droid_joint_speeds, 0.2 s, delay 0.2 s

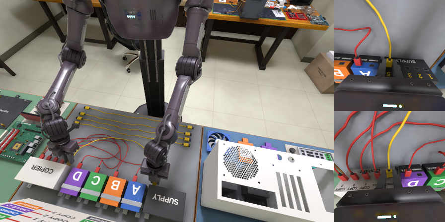R joints 11 25 -5 73 -36 -56 51, 559 -353 812, 36 -8 -93, 20 98 -1, 17. L joints 38 -5 -23 39 -13 -60 24, 642 54 811, 27 -5 -96, 20 98 1, 17. Torso joints 839. Base. Camera 783 101 1540, -58 0 -82, -1 100 1

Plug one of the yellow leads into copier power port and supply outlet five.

[0.01, 0.00, 0.00, -0.01, 0.00, 0.00, 0.00, 1.00, 0.01, 0.00, 0.00, -0.02, 0.00, 0.01, 0.00, 1.00, 0.000, 0.002, -0.001, 0.00]
